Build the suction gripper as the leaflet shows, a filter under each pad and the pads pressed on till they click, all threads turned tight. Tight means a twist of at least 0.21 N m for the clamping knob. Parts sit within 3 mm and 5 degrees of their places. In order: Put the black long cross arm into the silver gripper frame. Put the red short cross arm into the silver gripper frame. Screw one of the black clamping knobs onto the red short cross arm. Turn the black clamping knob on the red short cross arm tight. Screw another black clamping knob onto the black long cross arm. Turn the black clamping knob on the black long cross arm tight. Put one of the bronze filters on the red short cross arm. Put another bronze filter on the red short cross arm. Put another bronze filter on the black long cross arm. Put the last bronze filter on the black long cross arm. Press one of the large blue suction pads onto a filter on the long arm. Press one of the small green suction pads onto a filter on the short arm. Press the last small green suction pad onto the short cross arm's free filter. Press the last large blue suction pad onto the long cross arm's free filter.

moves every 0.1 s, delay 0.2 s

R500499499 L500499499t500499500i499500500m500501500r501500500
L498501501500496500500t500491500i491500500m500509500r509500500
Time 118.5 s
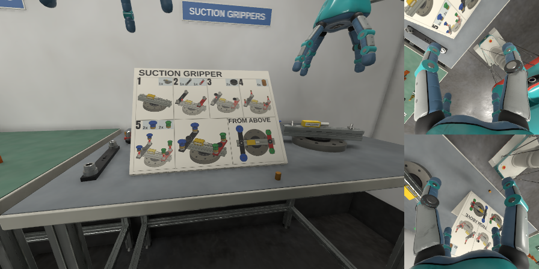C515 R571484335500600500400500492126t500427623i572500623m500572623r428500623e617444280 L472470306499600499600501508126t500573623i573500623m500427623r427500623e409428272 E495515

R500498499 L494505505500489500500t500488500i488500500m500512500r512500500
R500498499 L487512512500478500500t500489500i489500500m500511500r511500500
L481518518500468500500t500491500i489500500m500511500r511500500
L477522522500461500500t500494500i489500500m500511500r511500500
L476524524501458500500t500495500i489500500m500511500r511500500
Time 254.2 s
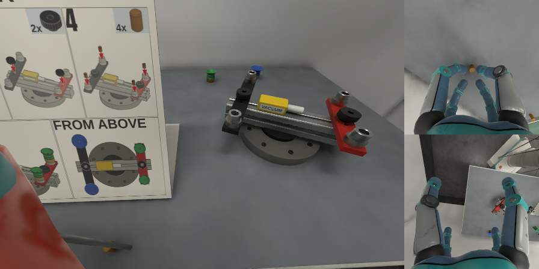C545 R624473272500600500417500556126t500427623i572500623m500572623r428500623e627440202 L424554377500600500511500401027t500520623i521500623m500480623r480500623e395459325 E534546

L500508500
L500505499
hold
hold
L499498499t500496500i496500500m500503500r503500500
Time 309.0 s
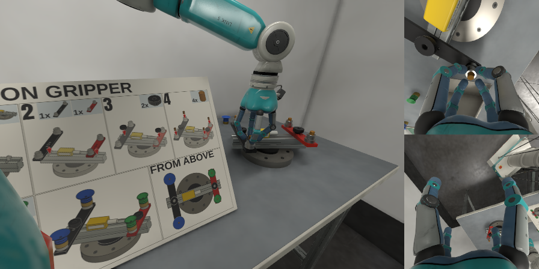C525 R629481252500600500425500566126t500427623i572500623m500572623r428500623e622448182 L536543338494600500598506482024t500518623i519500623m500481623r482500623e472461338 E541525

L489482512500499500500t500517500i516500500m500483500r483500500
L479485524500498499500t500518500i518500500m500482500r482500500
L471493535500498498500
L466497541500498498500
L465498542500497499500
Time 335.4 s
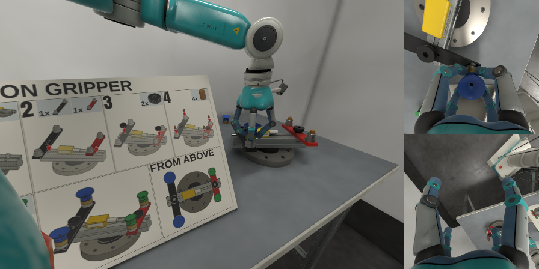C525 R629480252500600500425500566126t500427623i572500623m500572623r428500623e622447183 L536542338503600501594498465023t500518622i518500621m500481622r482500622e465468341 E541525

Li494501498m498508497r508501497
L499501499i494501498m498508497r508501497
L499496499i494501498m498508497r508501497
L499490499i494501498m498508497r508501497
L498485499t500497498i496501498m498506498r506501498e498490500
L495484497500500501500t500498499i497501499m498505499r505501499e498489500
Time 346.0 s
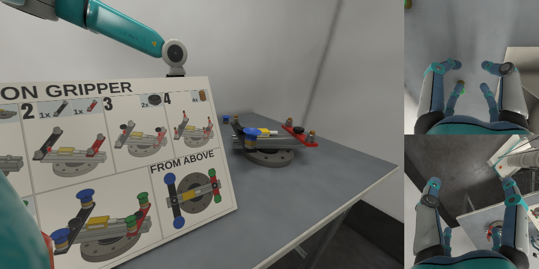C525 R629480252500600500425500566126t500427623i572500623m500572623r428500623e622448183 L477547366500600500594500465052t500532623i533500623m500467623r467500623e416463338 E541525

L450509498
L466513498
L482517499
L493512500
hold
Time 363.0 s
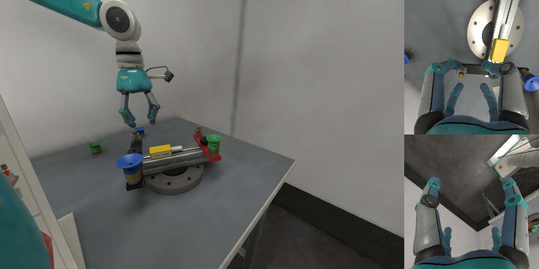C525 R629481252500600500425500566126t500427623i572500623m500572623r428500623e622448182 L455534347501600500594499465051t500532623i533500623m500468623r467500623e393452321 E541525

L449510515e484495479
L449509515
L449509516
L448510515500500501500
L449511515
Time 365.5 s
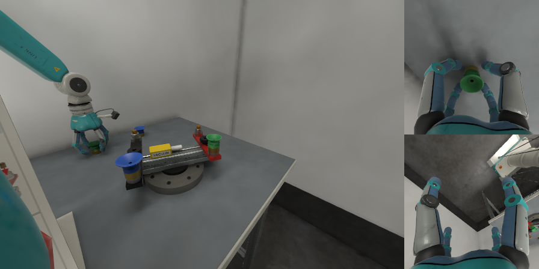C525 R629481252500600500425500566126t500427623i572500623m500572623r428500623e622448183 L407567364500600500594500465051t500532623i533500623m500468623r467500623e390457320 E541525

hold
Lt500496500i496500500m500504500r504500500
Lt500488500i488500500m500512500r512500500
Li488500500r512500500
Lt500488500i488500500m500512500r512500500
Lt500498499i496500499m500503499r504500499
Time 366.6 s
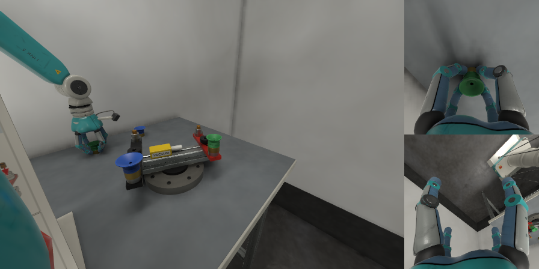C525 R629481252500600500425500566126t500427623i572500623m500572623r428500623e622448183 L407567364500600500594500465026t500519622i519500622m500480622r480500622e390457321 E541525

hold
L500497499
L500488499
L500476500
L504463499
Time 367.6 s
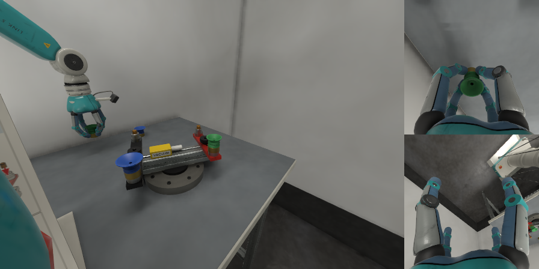C525 R629481252500600500425500566126t500427623i572500623m500572623r428500623e622448183 L412549363500600500594500465025t500519623i519500622m500481622r480500623e386450313 E541525

L550489496
L550490496
L551490495
L551491495
L550491496e525507523
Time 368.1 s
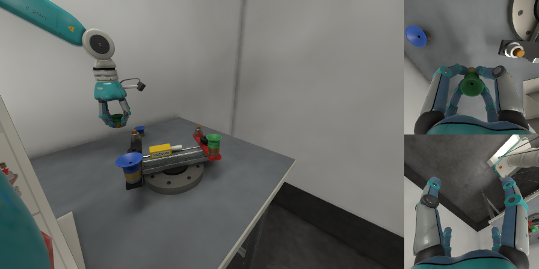C525 R629481252500600500425500566126t500427623i572500623m500572623r428500623e622448183 L437541361500600500594500465025t500519623i519500622m500481622r481500623e390452319 E541525

L550490496
L550489496
L550490495
L550490495
L550490495
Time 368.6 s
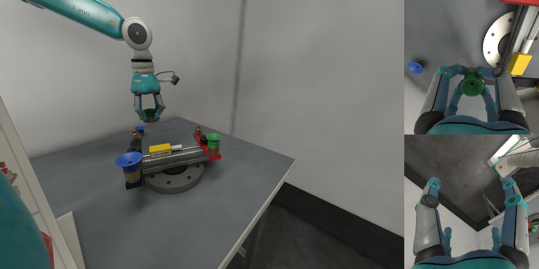C525 R629480252500600500425500567126t500427623i572500623m500572623r428500623e622448183 L468535359500600500594500465024t500519623i519500622m500481622r481500623e407456333 E541525

L550491496
L546494496
L532503497
L515512498
L504510499
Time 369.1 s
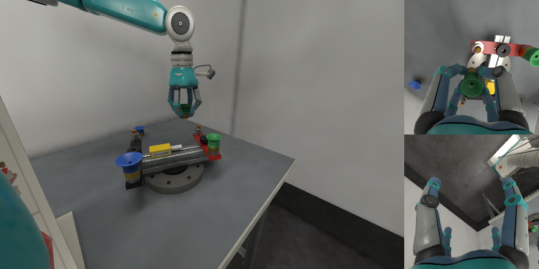C525 R629480252500600500425500567126t500427623i572500623m500572623r428500623e622448183 L493532357500600500594500465024t500519623i519500622m500481622r481500623e426460341 E541525

L500503499
Lt500496498i496501499m500504499
hold
hold
L504501501500500499500i497501499
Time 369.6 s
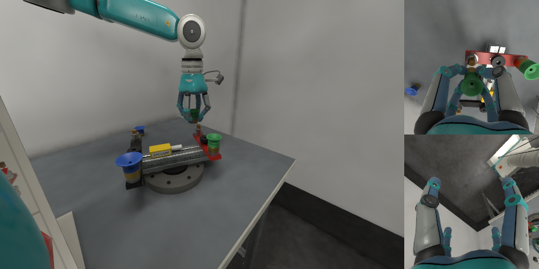C525 R629480252500600500425500566126t500427623i572500623m500572623r428500623e622448183 L496536357500600500594500465024t500518622i519500622m500481622r481500623e428462342 E541525

L509503503t500497499m500503499r504501499e509501502
L509505503499500499500i498501499r503500499e509502502
L506506502t500498499e507504502
L502508500500500499500e503504501
L500507500
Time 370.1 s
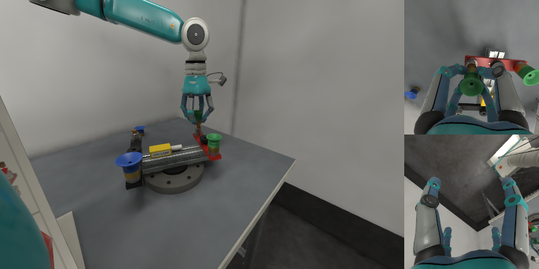C525 R629480252500600500425500566126t500427623i572500623m500572623r428500623e622448183 L499537358501600500594499465025t500519623i519500623m500480623r480500623e430462342 E541525

L499504499
hold
hold
hold
Li498500499m500503499
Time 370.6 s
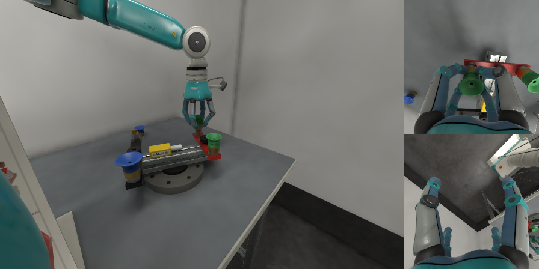C525 R629480252500600500425500566126t500427623i572500623m500572623r428500623e622448183 L500541358502600499594498465026t500519623i520500623m500480623r480500623e432464343 E541525

L500499499500500501500t500498499m500502500r503500499
Li499500500m500501500r502500499
hold
Lt500499500
L499499499r502500499
L499500499r501500499
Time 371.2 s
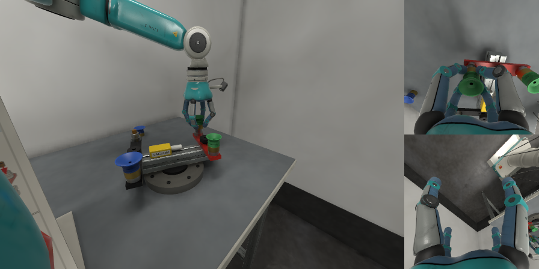C525 R629480252500600500425500566126t500427623i572500623m500572623r428500623e622448183 L500541358501600499594499465027t500519623i520500623m500479623r480500623e432464343 E541525

L499501500
L499501500
L500501499i499500499
L500501499
L500501499
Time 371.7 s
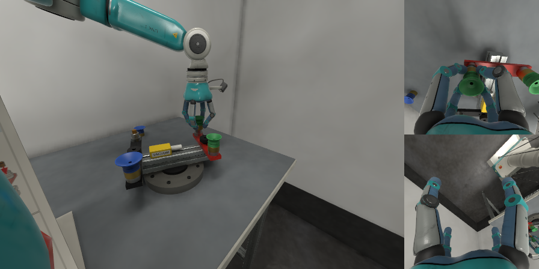C525 R629480252500600500425500566126t500427623i572500623m500572623r428500623e622448183 L499542358501600499594499465027t500520623i520500623m500479623r479500623e432464343 E541525

Li499500500
hold
L499499499r501500500
hold
Lt500497499i497500499m500504499r503501500
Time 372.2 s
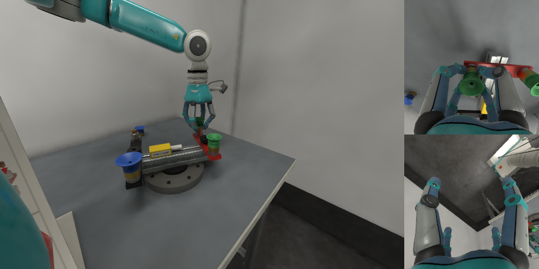C525 R629480252500600500425500566126t500427623i572500623m500572623r428500623e622448183 L500543358501600499594499465027t500520623i520500623m500479623r479500623e432465343 E541525

L500501499t500491496i488500495m500512494r512501495
L500503499t500484492i479500489m500522488r522501489
L499504500t500481489i474500484m500527483r526500484
L499503499i475500485m500526484
L500503499m500526485r525500486
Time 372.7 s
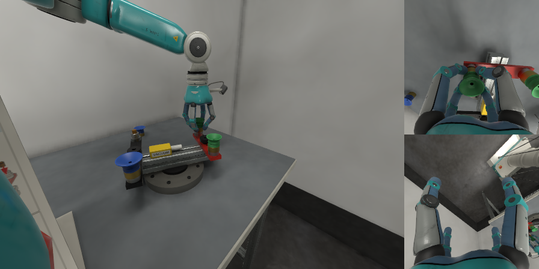C525 R629480252500600500425500566126t500427623i572500623m500572623r428500623e622448183 L500544358501600499594499465024t500518622i518500622m500481622r481500622e433465343 E541525

L500504499
L499506499t500480488i472500483m500529482r527500483
L499508499t500478487i470500480m500532479r530500480
L499510500t500476484i467500476m500534475r533500476
L498512500r533500477
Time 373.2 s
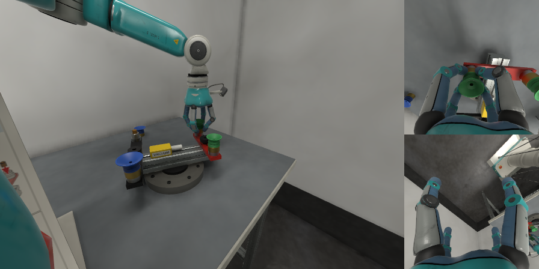C525 R629480252500600500425500566126t500427623i572500623m500572623r428500623e622448183 L500545358501600500594499465023t500517622i518500622m500481622r482500622e433466343 E541525

Li467500476m500534476
Lt500477485r533500477
L499506499
L498501499
L499498499
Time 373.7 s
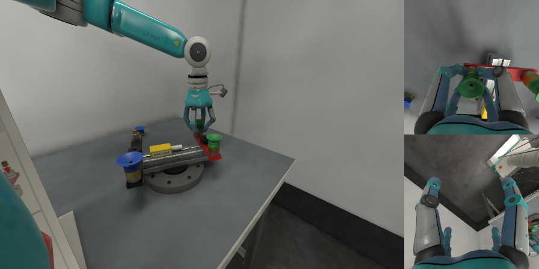C525 R629480252500600500425500566126t500427623i572500623m500572623r428500623e622448183 L500546358502600500594499465023t500517621i518500621m500481621r482500621e433466344 E541525

L499496499
L499495499
L499494499t500479487i469500479m500531479r530500479
Lt500476485i467500476m500534476r533500476
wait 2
L499496499t500487493i481500490m500519490r519500490
Lt500499500i499500500m500501500r501500500
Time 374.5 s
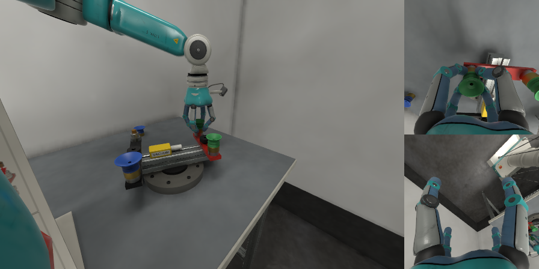C525 R629480252500600500425500566126t500427623i572500623m500572623r428500623e622448182 L500545358501600499594499465023t500518622i518500622m500481622r482500621e433466343 E541525

L499497499t500501500i501500500m500499500r499500500
Lt500502500i502500500m500498500r498500500
Lt500503499i503500499m500497499r497500499
Lt500507500i507500500m500493500r493500500
Lt500510500i510500500m500490500r490500500
Lt500509501i509500501m500492501r491500501
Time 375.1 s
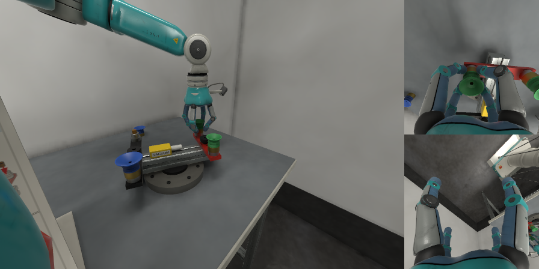C525 R629480252500600500425500566126t500427623i572500623m500572623r428500623e622448183 L500545358501600499594499465030t500521622i521500622m500478622r478500622e433466343 E541525

Lm500495501
hold
hold
Li501500500m500499500
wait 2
L499488499
L498476500t500505500i504500500m500496500r495500500
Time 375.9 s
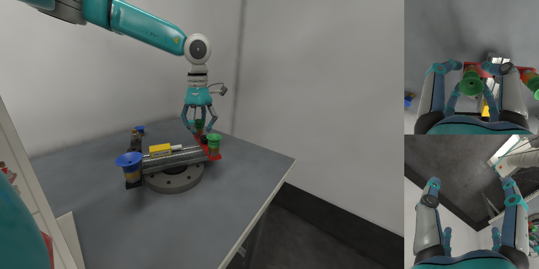C525 R629480252500600500425500566126t500427623i572500623m500572623r428500623e622448183 L500545358501600499594499465049t500531623i531500623m500469623r469500623e433466343 E541525

L492467504t500507500i506500500m500494500r493500500
L482466509t500506500
L470480516
L461498522
L457509524
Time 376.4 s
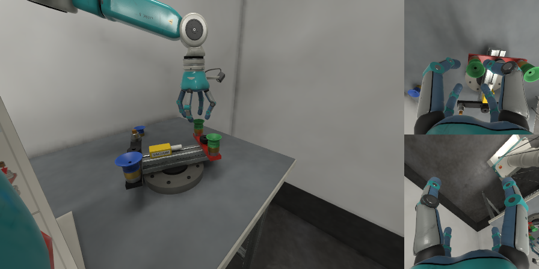C525 R629480252500600500425500566126t500427623i572500623m500572623r428500623e622448183 L496533360501600500594499465059t500537623i536500623m500464623r464500623e428460341 E541525

L457511525
L458512524
L458512524e484498493
L458512524501500501500e488500495
L458511524
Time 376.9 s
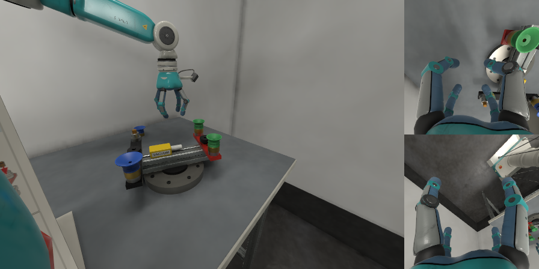C525 R629480252500600500425500566126t500427623i572500623m500572623r428500623e622448183 L473537374501600499594499465062t500538623i537500623m500463623r462500623e413460337 E541525

L457512523
L458512524
L458512524
L459512524
L460513523
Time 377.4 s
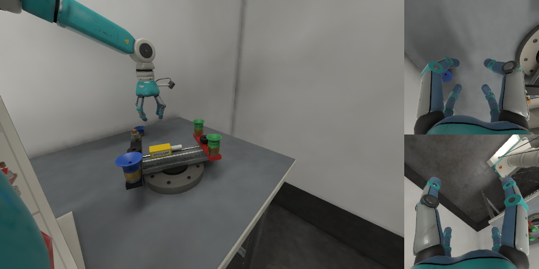C525 R629480252500600500425500566126t500427623i572500623m500572623r428500623e622448183 L452544386500600500594500465062t500538623i537500623m500463623r462500623e409462335 E541525

L464515520
L476517513
L488517506
L496510502
hold
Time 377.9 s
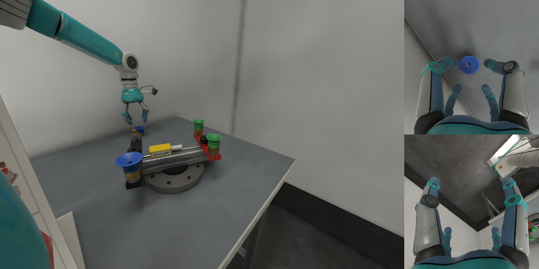C525 R629480252500600500425500566126t500427623i572500623m500572623r428500623e622448183 L433553398501600499594499465062t500538623i537500623m500463623r462500623e409470336 E541525

hold
hold
hold
L502508500500500501500
L505517500
L504522500
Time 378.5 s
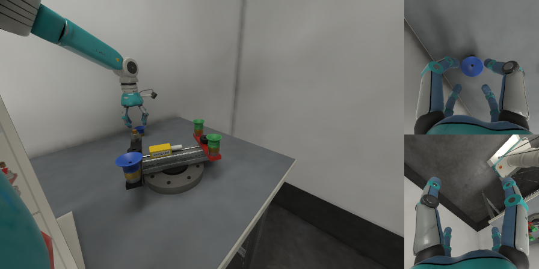C525 R629480252500600500425500566126t500427623i572500623m500572623r428500623e622448183 L433556398500600500594500465062t500538623i537500623m500463623r462500623e410472337 E541525

L502521500
L500517499
L499511499
L500504500
hold
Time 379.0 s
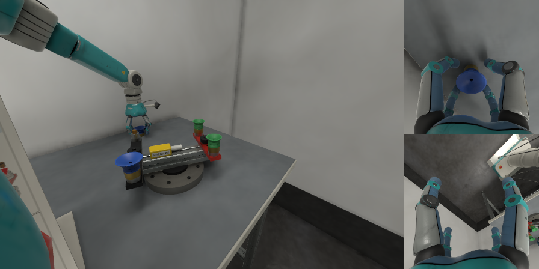C525 R629480252500600500425500566126t500427623i572500623m500572623r428500623e622448183 L434567398500600500594500465062t500538623i537500623m500463623r462500623e414478338 E541525

L500499499
Lt500496500i496500500m500504500r504500500
Lt500488500i488500500m500512500r511500500
Lm500512500r511500500
Lt500488500i488500500m500512500r511500500
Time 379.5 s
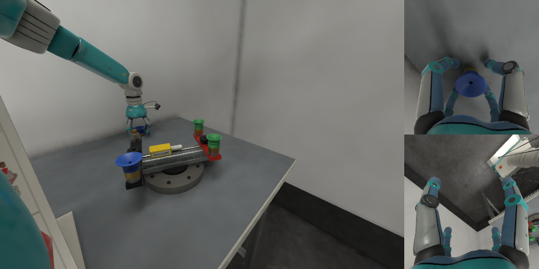C525 R629480252500600500425500566126t500427623i572500623m500572623r428500623e622448183 L434567398500600500594500465059t500536623i536500623m500464623r463500623e414478338 E541525

Lt500488500i488500500m500513500r512500500
Lt500490500i489500500m500511500r511500500
Lt500495500i494500500m500506500r507500500
Lt500501499i499500499m500501499r505500500
Lt500496499i495500498m500506498r502500499
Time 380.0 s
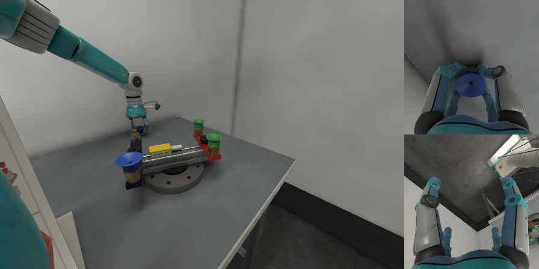C525 R629480252500600500425500566126t500427623i572500623m500572623r428500623e622448183 L434567398500600500594500465026t500519624i521500624m500480624r480500623e414478338 E541525

Lt500492497i489500495m500511495r507500496
Lm500512495r508500496
Lt500494497i491500496m500509496r506500497
Li491500497
hold
hold
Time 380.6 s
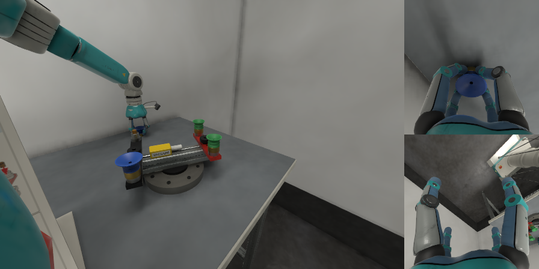C525 R629480252500600500425500566126t500427623i572500623m500572623r428500623e622448183 L434567398499600500594500465024t500518623i520500623m500481623r481500623e414478338 E541525

L500486498
L501473494
L504466481
L509466468
L512469459
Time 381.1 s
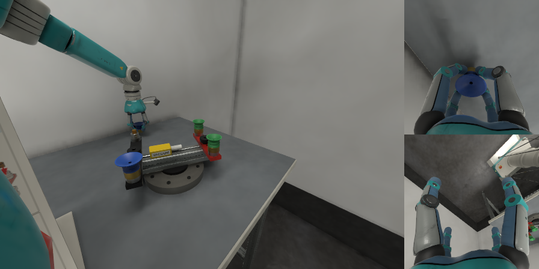C525 R629480252500600500425500566126t500427623i572500623m500572623r428500623e622448182 L435560396499600500594500465024t500518623i519500624m500481623r481500622e412474337 E541525

L513472455t500494498i490500496m500509497r507500498
L513474453i489500495m500510496r508500497
L513474453t500493497i488500495m500511496r509500497
L513474452
L514475453i489500495
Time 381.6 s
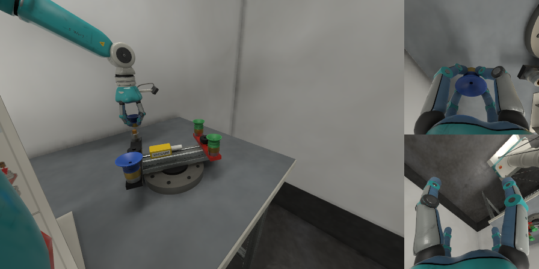C525 R629480252500600500425500566126t500427623i572500623m500572623r428500623e622448183 L441545374499600500594501465023t500518623i519500623m500482623r482500622e398459328 E541525

L514475453
L512478457
L508492469i490500496m501510496r507500497
L505505481t500495498i492500496m501509496r506500497
L502508491i493500497m501507497r505500498
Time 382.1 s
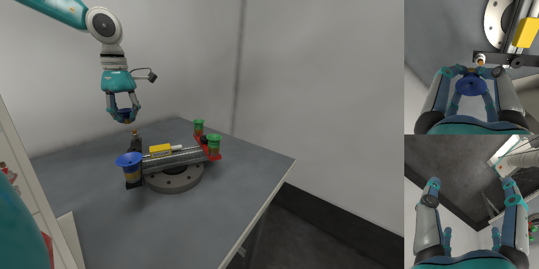C525 R629480252500600500425500566126t500427623i572500623m500572623r428500623e622448183 L448534349499600501594501465022t500518623i518500623m500482623r482500623e390450318 E541525

hold
Lm501507497
Lm501508497
hold
hold
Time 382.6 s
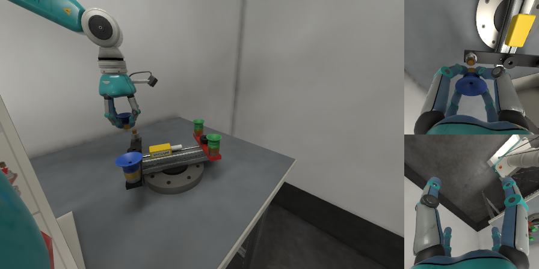C525 R629480252500600500425500566126t500427623i572500623m500572623r428500623e622448183 L449536347499600500594501465022t500518623i519500623m500482623r482500623e390451318 E541525

hold
L505501502
L509503505t500496499i494501498m501506498r504501499
L508505505t500497499r503501499
L505506503m501506498
L502507500501500500500m501506497r504501498
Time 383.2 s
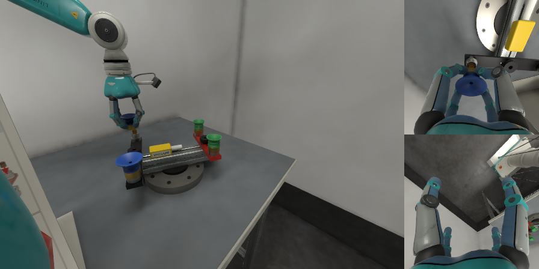C525 R629480252500600500425500566126t500427623i572500623m500572623r428500623e622448182 L452537348499600500594501465024t500519623i519500623m500481624r481500623e392452321 E541525

L500507499m501506497r504501498
L499504499
hold
hold
hold
